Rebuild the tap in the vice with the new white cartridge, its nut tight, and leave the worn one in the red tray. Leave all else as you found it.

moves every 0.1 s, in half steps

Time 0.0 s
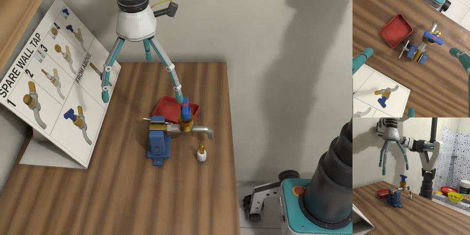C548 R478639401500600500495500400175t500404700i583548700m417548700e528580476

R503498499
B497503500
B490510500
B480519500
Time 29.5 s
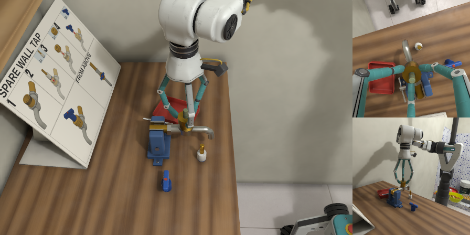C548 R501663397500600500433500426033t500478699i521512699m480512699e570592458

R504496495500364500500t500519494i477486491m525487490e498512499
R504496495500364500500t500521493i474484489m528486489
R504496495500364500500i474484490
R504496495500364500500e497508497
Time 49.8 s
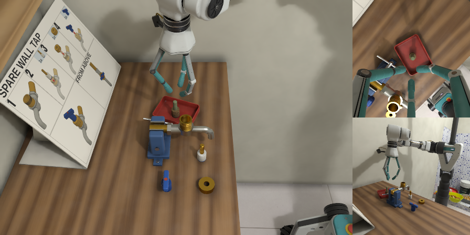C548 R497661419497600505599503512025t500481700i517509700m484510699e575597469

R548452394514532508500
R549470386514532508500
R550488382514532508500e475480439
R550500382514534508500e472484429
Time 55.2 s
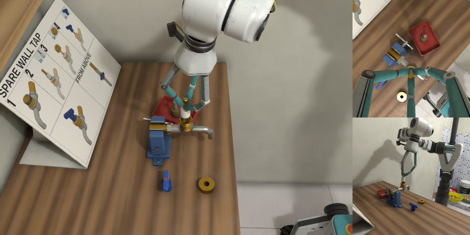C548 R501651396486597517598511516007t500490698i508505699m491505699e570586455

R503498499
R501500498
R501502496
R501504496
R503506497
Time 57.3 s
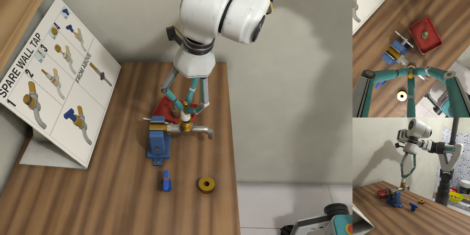C548 R501654396487598514598510515007t500489698i508505698m491505699e570588457

hold
hold
hold
hold
Ri488492495m514493494
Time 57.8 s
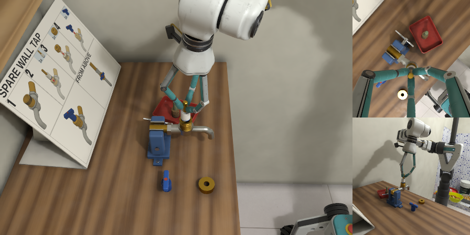C548 R501653396488599512598510515007t500489698i508504698m491505699e570588457

hold
R502498494
R502500494
R501504496
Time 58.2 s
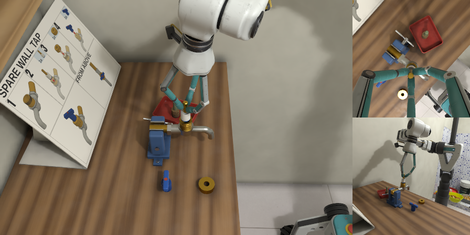C548 R501653396488599512598510515007t500489698i508505698m492505699e570588457

R503506499
R503510499
R503510497
R503512497
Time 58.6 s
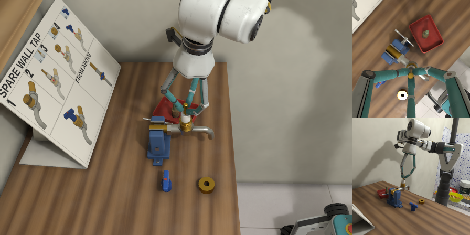C548 R501655396488599512598510515007t500489698i508505698m492505699e570589457

R503510497
R503512499
R501510498
R501512498
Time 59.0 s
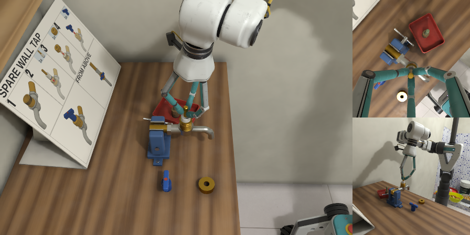C548 R501657396488599512598510515007t500489698i508505698m492505699e570591457

R501510496
R503512497
R503510497
R503510497
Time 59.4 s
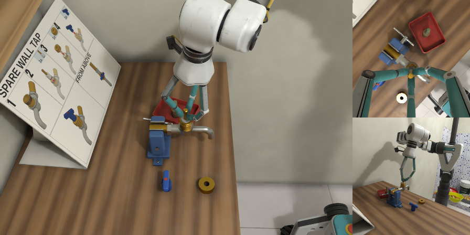C548 R501660396488599512598510515006t500489698i508505698m492505698e570592458

R503506497
R501498498
hold
hold
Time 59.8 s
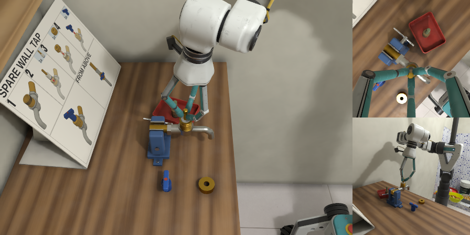C548 R501660396488599512598510515006t500489698i508504698m492505698e570592458

R503498497i488493496
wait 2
Rm512493495
Rt500504499i494497498m506496498
R501496496t500499500i501500500m500501500
Rm499501500
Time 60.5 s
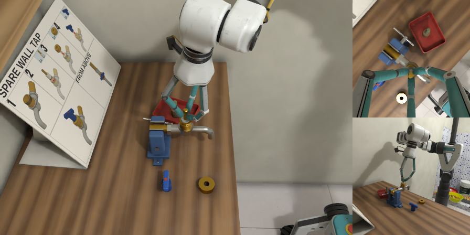C548 R501660396488599512598510515007t500489699i509505699m492505699e570592458

R501494496t500499500i501501500m499501500
R503480499t500498500i501501500m498501500
R503462497500498500500t500497500i502502500m497501500
R504448495499490497500t500490500i509505500m491505500
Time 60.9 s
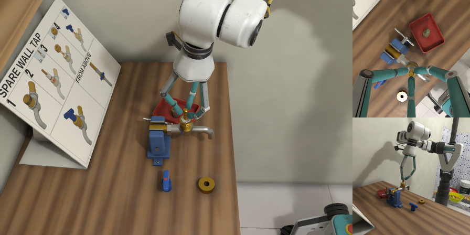C548 R501656396488599511598510516015t500485699i512507699m488507699e570591457

R508444486498482495500t500485500i513508500m487507500
R515458461496476494500t500483501i515509500m485509501
R527476431497472492500t500490501m489506501
R536500409497472492500e483496455
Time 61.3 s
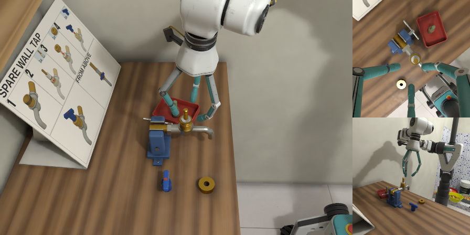C548 R505650388491599508595507530051t500467700i528516699m472516700e569588455

R541520396497472492500t500499500i502501500
R537546401496472494500
R534570412496472494500
R526594433496472494500
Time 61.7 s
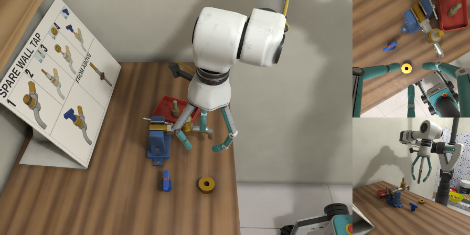C548 R511659371494600504589503546053t500467700i529517699m471516700e566591446

R519604452497474492500
R512606470497474492500e492558488
R507596483496472494500
R503576493496472494500
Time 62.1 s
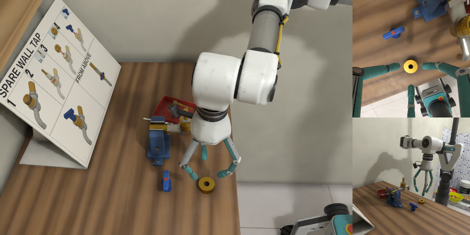C548 R513677366498600502580501561053t500467700i529517699m471516700e564601442

R503554497496474494500
R501528498497482497500
hold
hold
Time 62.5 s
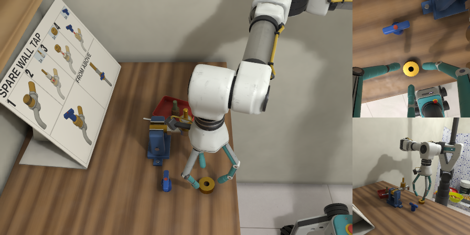C548 R513683365500600500573500568053t500467700i529517699m471516700e563606442

hold
R503508497
R505520498
R505532498
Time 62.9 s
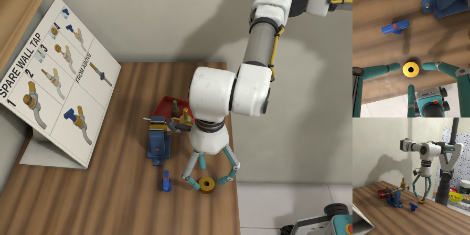C548 R513684365500600500573500568053t500467700i529517699m471516700e563607443

R503538499t500503500i498499500m503498500
R503534499t500503499i496498499m504498499
R501526498t500508498i491494498m510494498
R503516499t500501500i500500501m501500500
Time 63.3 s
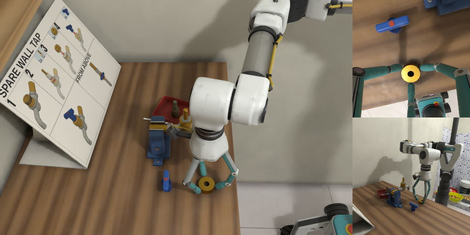C548 R513691365500600500573500568039t500473698i523513698m478513698e563610442

Rt500504500i497498500m504498500
Rt500498501i503502501m496502501
Rt500501500i498499500m501499500
Rt500504501i497498501m503498501
Rt500504500i496498500m504498500
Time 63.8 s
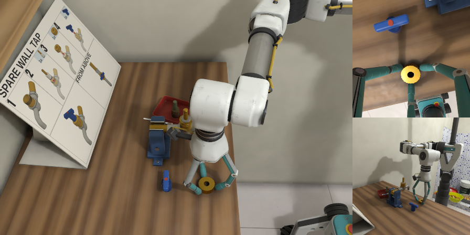C548 R514692365500600500573500568039t500473699i523513699m478513699e563611443

Rt500505500i496498500m504498500
Rt500502499i498499499m502499499
Rt500506499i493496498m507495498
Rt500510497i488493496m512492496
Rt500511497i487492496m513492496
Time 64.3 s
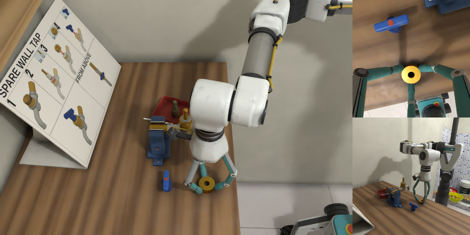C548 R513692365500600500573500568035t500476699i520512699m480512699e563611443

Rm513492496
Rt500508498i490493497m511493497
Rt500506498i492494497m509494497
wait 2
Rt500507499
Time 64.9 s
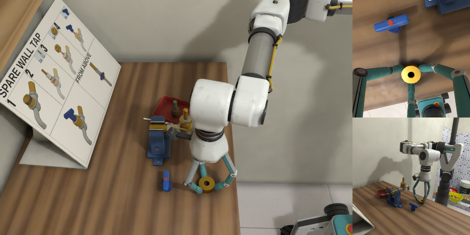C548 R513692366500600500573500568035t500475699i521512699m480512699e563611443

R501494496t500509498i489494497m511494497
R501480496t500512497i486492496m514492495
R501462498i485491496m515491495
R502432501500502500500e500462504
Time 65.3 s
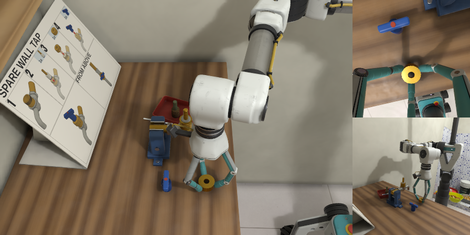C548 R513689365500600500573500568034t500476699i520512699m480512699e563609443

R500408504500504500500e500450504
R499388508500506500500e502442505
R497382514501506498500t500512497i484490495m516490495e506444507
R492384525501506498500t500514497i482489494m518489494e509442510
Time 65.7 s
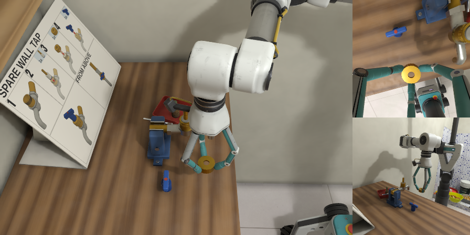C548 R513669367500600500575500566034t500476699i520512699m480512699e564600444

R485388537500506500500t500516496i480487493m520488493
R481398555500506500500t500517495i479487492m521488492
R474410571500506500500
R468436586501506498500
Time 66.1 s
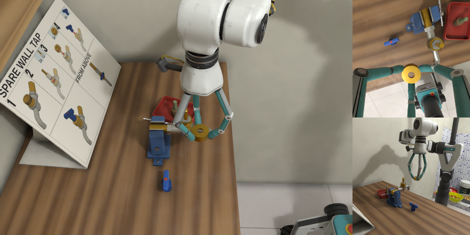C548 R508652378500600499578501563033t500477699i520512699m480512699e566591448

R463458595501506498500
R466482592502506501500e513498537
R471498581502506501500e513498533
R481514553502506501500e508504523
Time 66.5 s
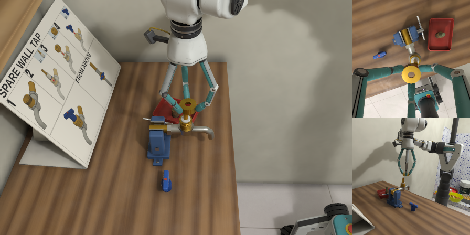C548 R502649394501600500580500560033t500477699i520512699m480512699e569590455

R491522529e505512515
R497518507e502514507
Rt500510497i485490494m514491495
hold
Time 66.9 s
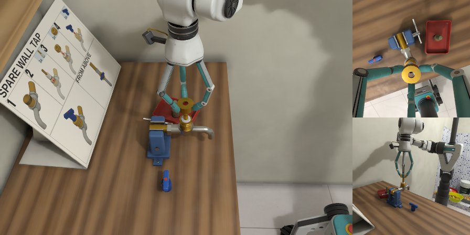C548 R501652397501600500581500559034t500476699i520512699m480512699e570591457

hold
Rt500512497i486491495
hold
R503498497
R501502496
R501506496
R501508498
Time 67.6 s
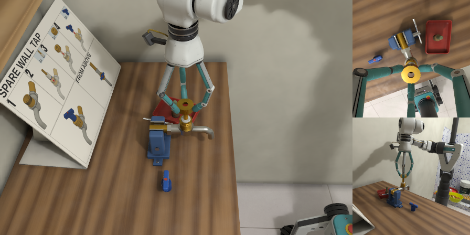C548 R501653396501600500581500559034t500476699i520512699m480511699e569591457

R503510499
R503510499
R503512499
R503512499
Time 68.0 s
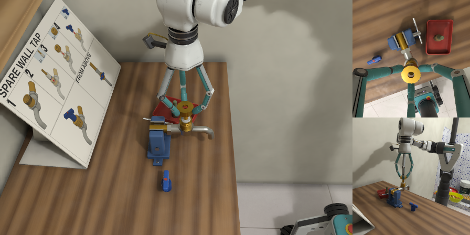C548 R501655396500600500581500559034t500476699i520512699m480511699e569593457

R503512499
R503510497
R503510497
R503510497
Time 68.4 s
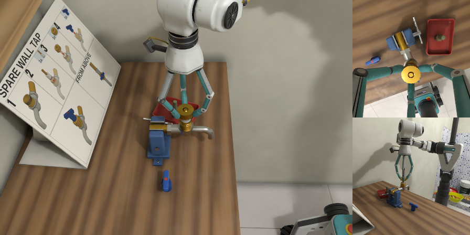C548 R501658396501600500581500559034t500476699i520512699m480511699e569594458

R501510498
R501510498
R501510498
R503510497i486490495m515492495
